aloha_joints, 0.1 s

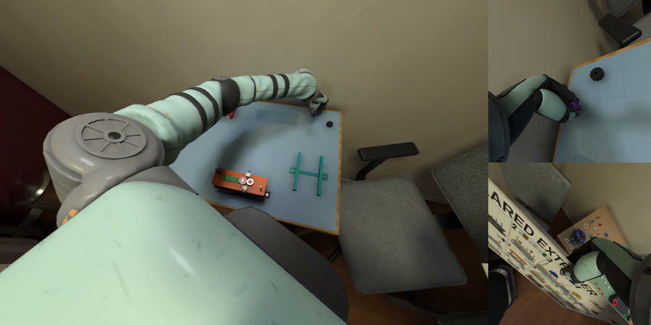R joints 110 132 -81 109 156 -138 108, 254 -519 422, -29 41 -87, 50 -71 -50, 0, tips 13 33 103, 18 42 105, 4 43 104. L joints 63 32 -62 48 78 -41 13, 660 170 18, 0 0 -100, -91 43 0, 7, tips 13 -28 104, 21 -46 106, 6 -49 105. Torso joints 245. Base. Head 39 58. Camera 108 42 609, 30 33 -89, 63 -77 -8
[1.097, 0.554, -1.081, 0.843, 1.366, -0.716, 0.235, 0.09, 0.013, -0.028, 0.104, 0.021, -0.046, 0.106, 0.006, -0.049, 0.105, 1.912, 2.308, -1.407, 1.902, 2.726, -2.403, 1.880, 0.00, 0.013, 0.033, 0.103, 0.018, 0.042, 0.105, 0.004, 0.043, 0.104, 0.245, 0.000, 0.000, 0.000, 0.685, 1.015]

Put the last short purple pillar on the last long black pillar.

[1.086, 0.600, -1.078, 0.929, 1.379, -0.742, 0.231, 0.00, 0.015, -0.042, 0.099, 0.019, -0.038, 0.103, 0.005, -0.043, 0.102, 1.908, 2.307, -1.402, 1.901, 2.733, -2.407, 1.883, 0.00, 0.020, 0.068, 0.080, 0.015, 0.021, 0.091, 0.005, 0.028, 0.094, 0.245, 0.000, 0.000, 0.000, 0.684, 1.015]
